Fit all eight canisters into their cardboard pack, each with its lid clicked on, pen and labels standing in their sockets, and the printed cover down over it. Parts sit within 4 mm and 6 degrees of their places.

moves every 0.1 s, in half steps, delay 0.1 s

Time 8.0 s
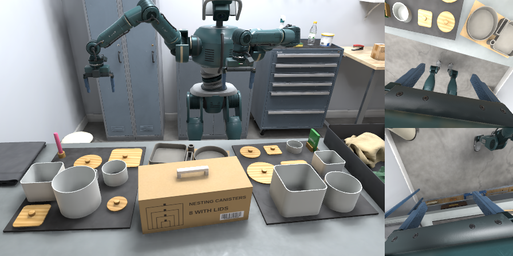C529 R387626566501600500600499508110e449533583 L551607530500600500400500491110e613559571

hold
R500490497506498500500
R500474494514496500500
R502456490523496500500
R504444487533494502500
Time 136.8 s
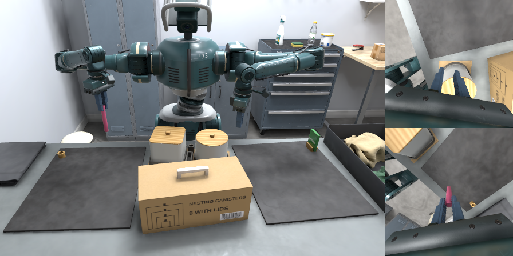C529 R418615493498600500454499411015e362582537 L555631490500600499469500405023e623572522

R614496508e533476384 L610514518500484500500
R613494510500500500500 L610512518499484499500
R612496508 L612512517500484497500
R612496508 L610512518501484499500
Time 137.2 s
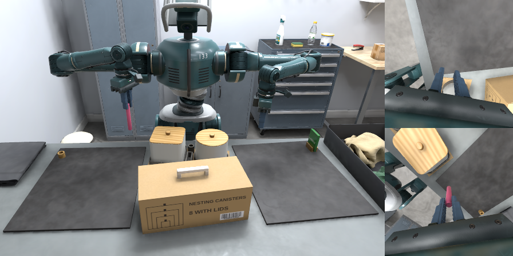C529 R442614495498600500454499411015e372576511 L579634495500600499481499402023e631583549

R612496508 L610512518501484499500
R613496510 L613510518499484499500
R614496508 L613512518499484499500e485534576
R614494508500500500500 L611512520501484499500e485530562
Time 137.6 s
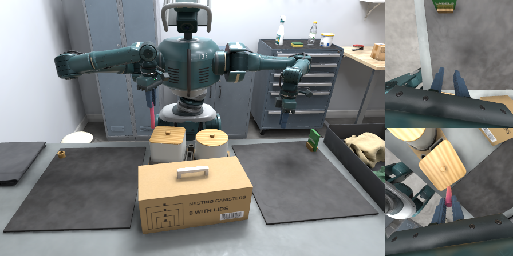C529 R466613497498600500454499411015e393570488 L602637499500600499493499400023e629591569

R613494507 L611512520501484499500e485522548
R613498507 L611512520500484497500e487516541
R609504508 L607510518500484497500
R599510507 L599508515499486499500
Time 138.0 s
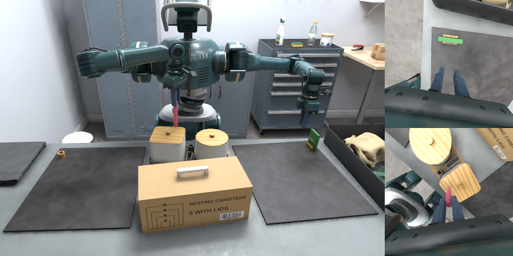C529 R489613498498600500454499411015e419565476 L626639504500600500504500400023e626594578

R569518502 L575508511500490500500
R538522502 L547504508501492499500
R514516500 L520500503
hold
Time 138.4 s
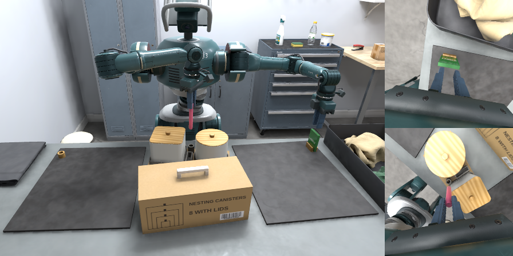C529 R500616499498600500454499411015e430565474 L637640506500600501510500401023e626594579

hold
hold
hold
R499512501 L500502500500500500540
R499526501503500500500 L500502500500500500540
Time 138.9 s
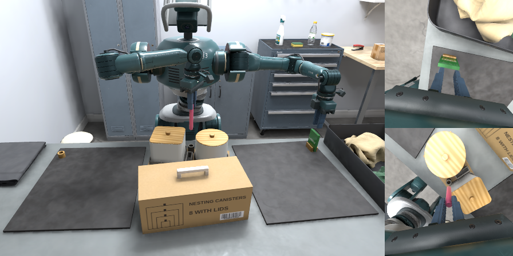C529 R500617499498600500454499411015e430566474 L637640505500600500510500401027e626594579

R499548501 L500502500500500500540
R500566500500500500500 L500502500500500500540
R500570500 L500504500500500500533
R500564500
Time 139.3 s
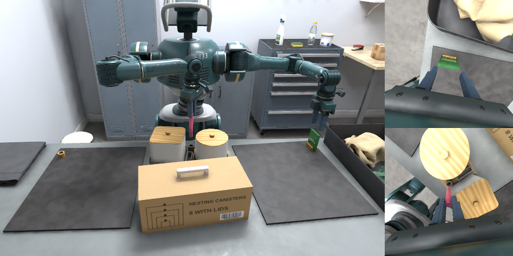C529 R499629499498600501454500411015e430573472 L637641505500600501510500401063e626594579

R500548500 L500502500
R500532500 L500502500
R500520500e503504500
R499516501 L500504500e499508501
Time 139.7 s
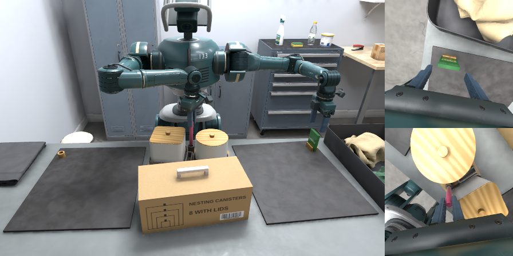C529 R499638499498600501454500411015e431577472 L637641505500600501510500401078e626594579

R500510500 L500512500
L501520499
L501538501
L500550500
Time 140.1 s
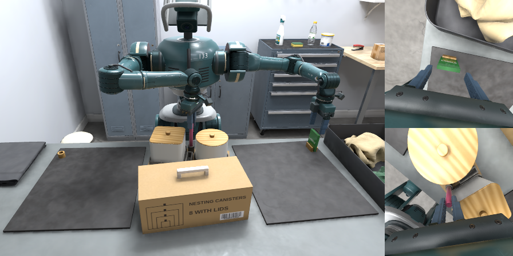C529 R499639499499600501454500411015e431577472 L637646505500600501510501401078e626594579

L500546500
L500530500
L500514500
L500504500
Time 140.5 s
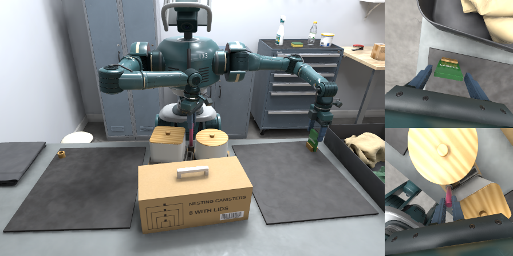C529 R499639499499600501454500411015e431577472 L637653505500600501510501401078e626594579

hold
L500500500
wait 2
R500508500
R500518500
R500528500
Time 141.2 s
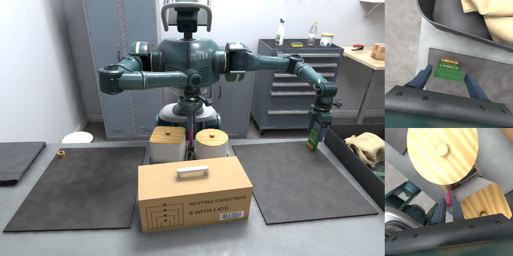C529 R499641499498600501454500411015e431578472 L637653505500600501510500401078e626594579

R500530500
R500526500
R500518500
hold
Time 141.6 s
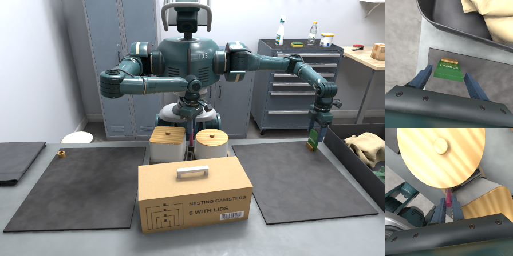C529 R499646499499600501454500411015e431581471 L637653505500600501510500401078e626594579

R500504500
hold
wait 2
R499504499500500500510 L500500500500500500480
hold
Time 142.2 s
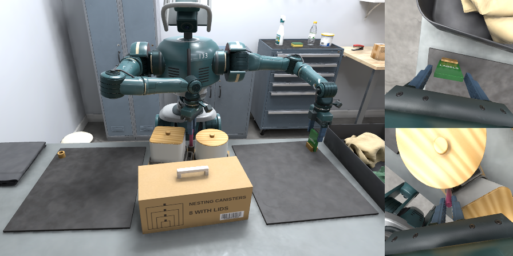C529 R499646499498600501454500411018e431581471 L637653506500600500510500401074e626594579

R500502500
hold
hold
hold
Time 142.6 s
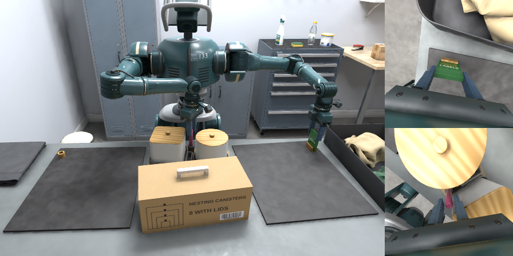C529 R499646499498600501454500411025e431581471 L637653506500600500510500401061e626594579

R500492500 L500492500500500500495e499508501
R500480500 L500478500
R497456497 L499452499
R494428494 L496422499
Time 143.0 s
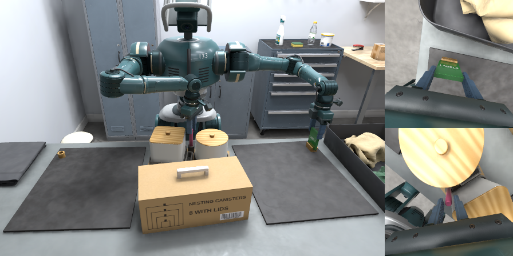C529 R499642499499600501454500411025e431579472 L637648505500600500510500401061e626595580

R475426480 L480408497e503500492
R448444458 L453408492500502500500
R426472441 L427426485500504500500e509486480
R417492433 L404452482500504500500e510480476
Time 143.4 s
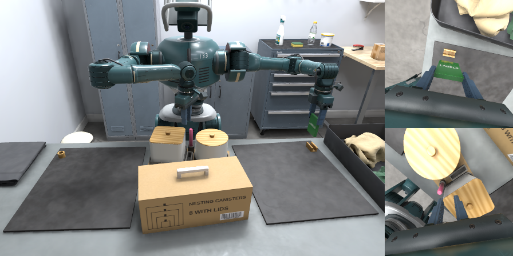C529 R490630491499600501454500411025e417573475 L628630504501600500509500400061e627593577

R417502433500500500500 L396474482501504501500
R417504433 L393486482501504501500
R416506431 L389492480501504501500
R415506430 L386494480499504501500
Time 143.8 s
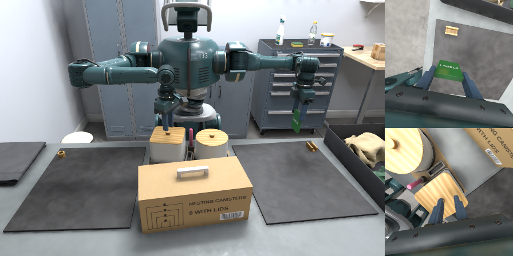C529 R472630477499600501454500411025e398576483 L606625500501600500506500400061e629589568

R416504431 L386492480500506503500
R417504433 L389492480
R416504431499500499500 L389492480501504501500
R416506431 L389492480500504500500
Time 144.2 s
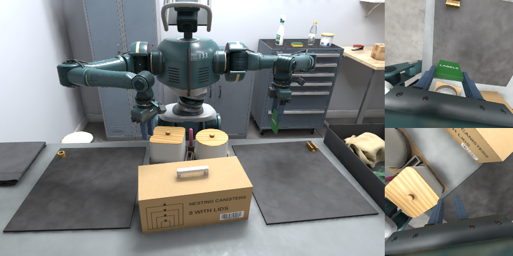C529 R454631462499600501454500411025e386579492 L582624495501600500503500400061e631582550

R419504434e471498528 L389492480499506501500e480456388
R422504437499500501500 L390492479e467452384
R436502448 L390492476499504501500
R457502464 L390492476499504501500
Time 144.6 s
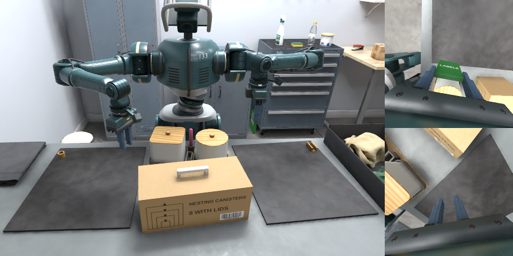C529 R438632449499600501454500411025e381579497 L558622491501600499499499400061e624573525

R476500478 L389492477499504501500
L389492477499504501500
R499500499 L389492477500506500500e409464401
L389490477e405466414
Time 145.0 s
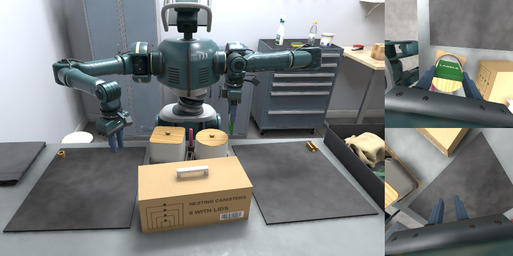C529 R435632446499600500454500411025e381579497 L534620486502600499495499400061e607565501

L387490479500504503500e400472427
L390492479500504503500
L393496479499506501500
L397504480
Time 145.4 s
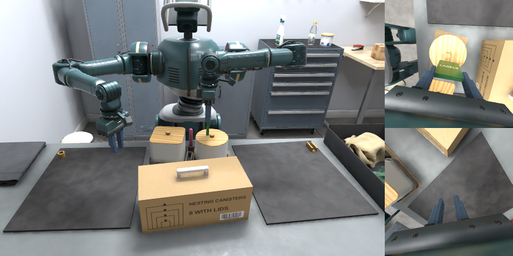C529 R435632446499600500454500411025e381579497 L511619482501600499492500400061e585560487

L417512483499504501500
L446520488
L476518493
L494510497
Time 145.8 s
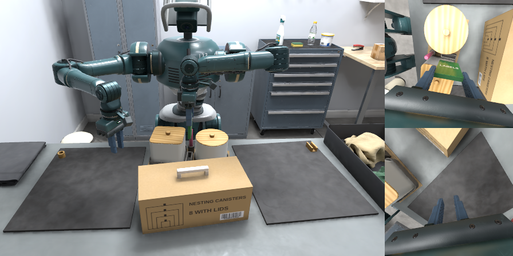C529 R435632446499600500454500411025e381579497 L498622479501600499490499400061e572562482

hold
hold
hold
hold
L499514499501502499500
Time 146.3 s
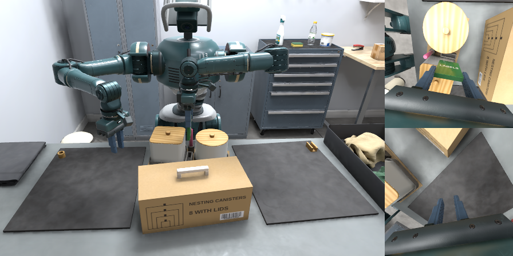C529 R435632446499600500454500411025e381579497 L498622479500600499490499400061e573562481

L497530500
L499556501
L500574500e494530491
L500580500
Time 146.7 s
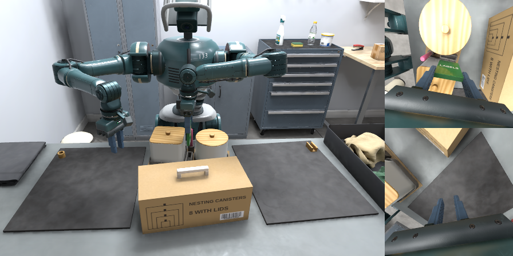C529 R435632446499600500454500411025e381579497 L498633479501600500490500401061e571567480

L500572500
L499556501
L500538500
L500524500
